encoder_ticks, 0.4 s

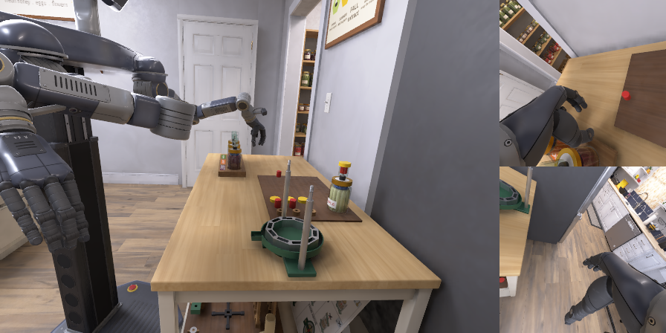R joints -11 78 84 131 -47 -107 -92, 321 -397 209, 0 0 -100, 96 -30 0, 96, tips 15 -12 123, 21 106 124, 4 106 125, -13 107 122, -28 104 102. L joints 81 70 -75 90 36 -89 63, 456 550 179, -1 0 -100, -44 -90 0, 42, tips 15 -18 124, 23 -75 125, 6 -75 125, -10 -41 65, -22 -40 58. Torso joints 593. Base. Camera 661 -646 406, -19 94 -28, 98 21 5
1919,2940,3001,3543,1513,831,1005,96,15,-12,123,21,106,124,4,106,125,-13,107,122,-28,104,102,2972,2848,1198,3072,2456,1039,2769,42,15,-18,124,23,-75,125,6,-75,125,-10,-41,65,-22,-40,58,593,0,0,2048

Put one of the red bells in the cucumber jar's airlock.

1919,2939,3002,3543,1514,831,1004,96,15,-12,123,21,106,124,4,106,125,-13,107,122,-28,104,102,2841,2830,1179,2873,2443,1196,2708,42,15,-18,124,23,-75,125,6,-75,125,-10,-41,66,-21,-39,60,593,0,0,2048
